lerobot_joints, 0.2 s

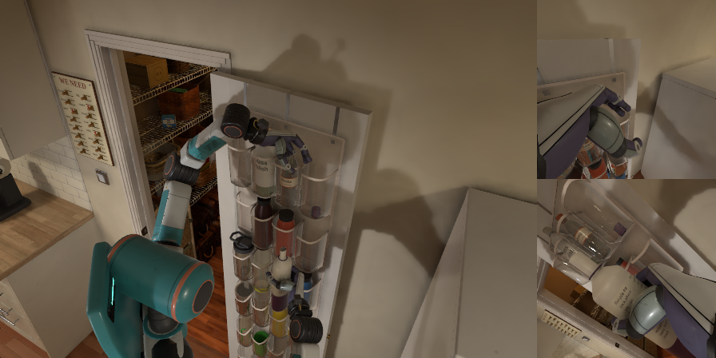R joints 46 22 -48 116 88 -35 65, 374 160 1511, -54 84 3, 84 54 0, 45, tips 15 16 121, 21 85 123, 4 66 123, -13 72 120, -28 92 103. L joints 152 50 -94 88 99 -86 82, 451 218 1862, 38 -51 -77, -87 -49 -10, 52, tips 15 -14 122, 24 -81 123, 6 -81 123, -8 -32 78, -18 -32 70. Torso joints 751. Camera 89 -592 2395, 26 79 -55, 95 -30 2
{"right_j1.pos": 45.5, "right_j2.pos": 22.4, "right_j3.pos": -48.3, "right_j4.pos": 116.3, "right_j5.pos": 88.3, "right_j6.pos": -35.1, "right_j7.pos": 65.1, "right_grip.pos": 48, "right_thumb_x.pos": 15.4, "right_thumb_y.pos": 16.0, "right_thumb_z.pos": 121.3, "right_index_x.pos": 20.9, "right_index_y.pos": 85.3, "right_index_z.pos": 123.2, "right_middle_x.pos": 3.8, "right_middle_y.pos": 66.4, "right_middle_z.pos": 123.0, "right_ring_x.pos": -12.5, "right_ring_y.pos": 72.4, "right_ring_z.pos": 119.8, "right_little_x.pos": -28.1, "right_little_y.pos": 92.2, "right_little_z.pos": 103.1, "left_j1.pos": 152.0, "left_j2.pos": 50.5, "left_j3.pos": -94.4, "left_j4.pos": 87.6, "left_j5.pos": 99.0, "left_j6.pos": -86.4, "left_j7.pos": 81.7, "left_grip.pos": 56, "left_thumb_x.pos": 15.0, "left_thumb_y.pos": -14.3, "left_thumb_z.pos": 122.4, "left_index_x.pos": 23.6, "left_index_y.pos": -81.4, "left_index_z.pos": 123.1, "left_middle_x.pos": 6.1, "left_middle_y.pos": -80.9, "left_middle_z.pos": 123.3, "left_ring_x.pos": -8.3, "left_ring_y.pos": -31.6, "left_ring_z.pos": 77.9, "left_little_x.pos": -18.4, "left_little_y.pos": -32.1, "left_little_z.pos": 70.3, "t1.pos": 751.5}

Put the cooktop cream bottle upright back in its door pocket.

{"right_j1.pos": 49.7, "right_j2.pos": 20.4, "right_j3.pos": -48.4, "right_j4.pos": 116.8, "right_j5.pos": 85.2, "right_j6.pos": -36.3, "right_j7.pos": 71.9, "right_grip.pos": 32, "right_thumb_x.pos": 16.3, "right_thumb_y.pos": 44.2, "right_thumb_z.pos": 115.9, "right_index_x.pos": 20.7, "right_index_y.pos": 67.1, "right_index_z.pos": 123.2, "right_middle_x.pos": 4.4, "right_middle_y.pos": 54.4, "right_middle_z.pos": 119.0, "right_ring_x.pos": -12.4, "right_ring_y.pos": 69.0, "right_ring_z.pos": 119.4, "right_little_x.pos": -28.4, "right_little_y.pos": 91.6, "right_little_z.pos": 103.5, "left_j1.pos": 150.1, "left_j2.pos": 56.8, "left_j3.pos": -90.7, "left_j4.pos": 92.6, "left_j5.pos": 103.2, "left_j6.pos": -79.5, "left_j7.pos": 86.8, "left_grip.pos": 56, "left_thumb_x.pos": 15.0, "left_thumb_y.pos": -13.3, "left_thumb_z.pos": 121.9, "left_index_x.pos": 23.6, "left_index_y.pos": -80.5, "left_index_z.pos": 123.1, "left_middle_x.pos": 6.2, "left_middle_y.pos": -80.3, "left_middle_z.pos": 123.3, "left_ring_x.pos": -8.3, "left_ring_y.pos": -30.9, "left_ring_z.pos": 77.1, "left_little_x.pos": -18.1, "left_little_y.pos": -32.4, "left_little_z.pos": 70.4, "t1.pos": 750.8}
